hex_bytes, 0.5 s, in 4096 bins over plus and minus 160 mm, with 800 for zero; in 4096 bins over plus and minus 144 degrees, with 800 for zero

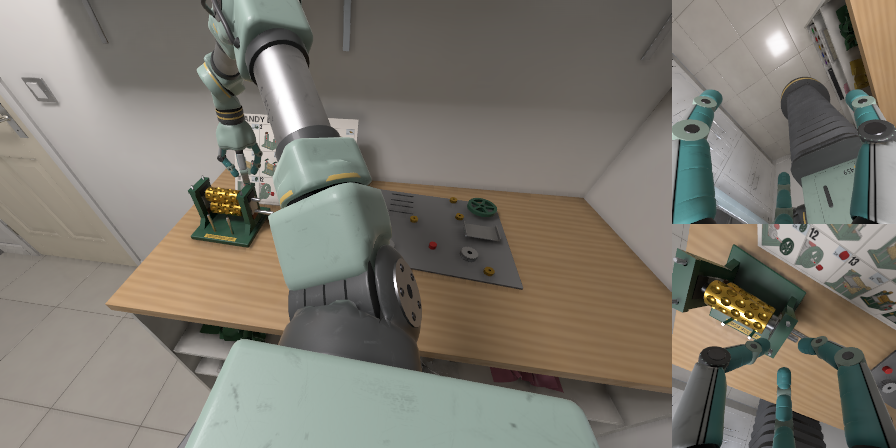R -249 381 624, -4 100 4, 98 5 -17, 38, tips 0 -27 147, 23 14 147, -23 14 147. L -422 148 -22, 0 100 0, 18 0 98, 142, tips 0 82 147, 71 -41 147, -71 -41 147. Base. Head -80 42. Camera 580, 0 67 74, 100 0 0

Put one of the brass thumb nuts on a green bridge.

907CCE88C7FC7FD7A9BB38008008008008008008008008007FB7FF7FE800800800000800800800800800800800800800800800800800800
